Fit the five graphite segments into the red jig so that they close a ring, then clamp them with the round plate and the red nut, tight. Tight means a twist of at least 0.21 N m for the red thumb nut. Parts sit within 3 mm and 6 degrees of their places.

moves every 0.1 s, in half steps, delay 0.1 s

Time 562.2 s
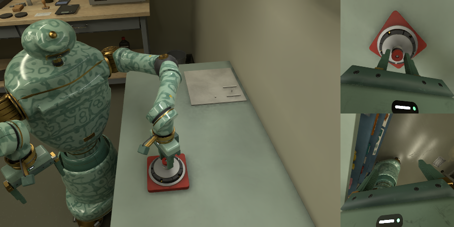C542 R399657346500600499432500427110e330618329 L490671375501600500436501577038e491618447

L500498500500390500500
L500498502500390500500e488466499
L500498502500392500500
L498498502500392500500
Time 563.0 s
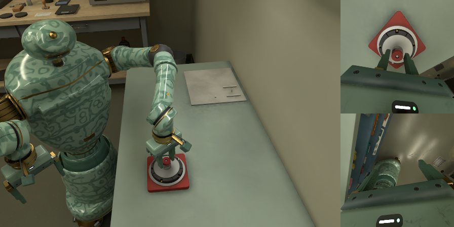C542 R399657346500600499432500427110e330618329 L490671375501600500430500429038e487608447

L498498502500436500500
hold
hold
hold
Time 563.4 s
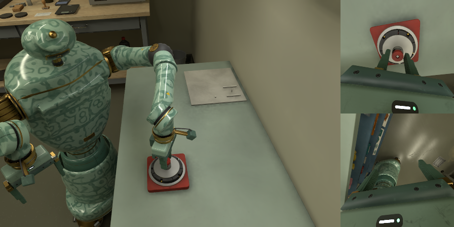C542 R399657346500600499432500427110e330618329 L490671375500600500471500404038e487607447

L500498500500500500480
hold
hold
hold
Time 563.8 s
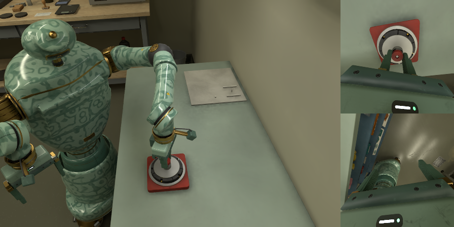C542 R399657346500600499432500427110e330618329 L490671375500600500471500404028e487608447

L500498502500508500500
L500498502500546500500
L500498502500588500500
L500498502500606500500
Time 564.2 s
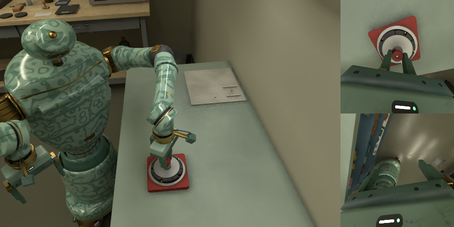C542 R399657346500600500432500427110e330618329 L490671375500600500449500414028e487609447

L500498502500608500500
L500498502500608500500
L500498502500610500500
L500498500500610500500
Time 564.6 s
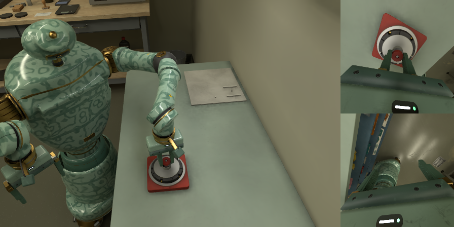C542 R399657346500600500432500427110e330618329 L490671375500600500402500480028e490616447

L500498500500610500500
L500498500500610500500e504524502
L500498502500608498500
L500498502498610498500
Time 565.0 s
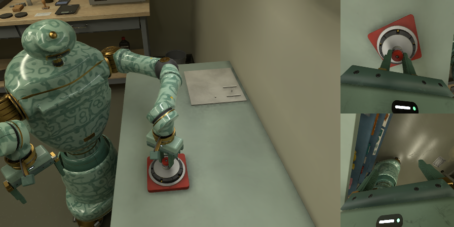C542 R399657346500600500432500427110e330618329 L490671375500600500419500559028e491622447

L500498500498610500500
L500498500500610500500
L500498500500608498500
L500498500498610498500
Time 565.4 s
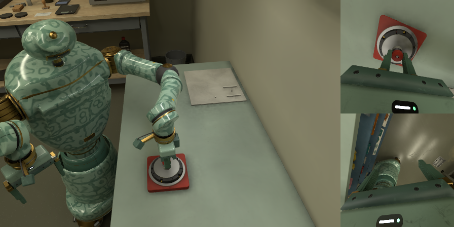C542 R399657346500600500432500427110e330618329 L490671375500600500489500599028e492628446

L500498500498610498500
L500496500500610500500
L500496500500610500500
L500496500498610498500
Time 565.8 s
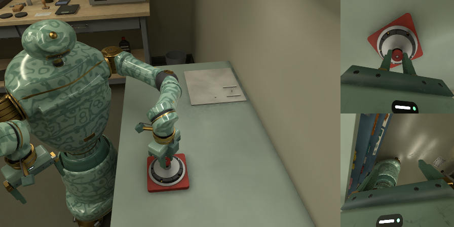C542 R399657346500600500432500427110e330618329 L490671375500600501566500575028e491635444

L500496502498610498500e498516498
L500496502498608498500e500506500
L500496502500608500500e498504498
L500496502500610498500e500500498
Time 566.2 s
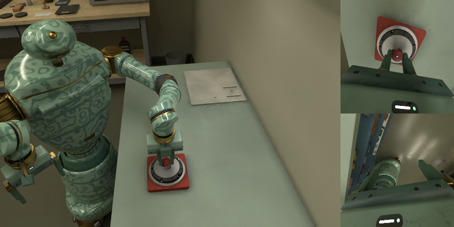C542 R399657346500600500432500427110e330618329 L490671375500600500600500502028e490639444

L500496500500610498500
L502496502500610498500
L502496500500602498500
L502496500500564498500
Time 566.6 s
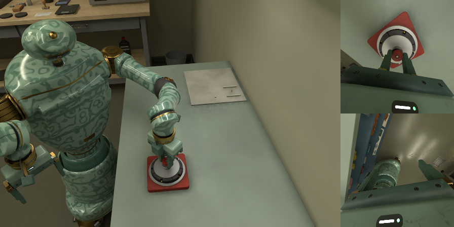C542 R399657346500600500432500427110e330618329 L490672375500600500569500427028e489641443

hold
hold
hold
L502496502500500498514
L502496502500500498510
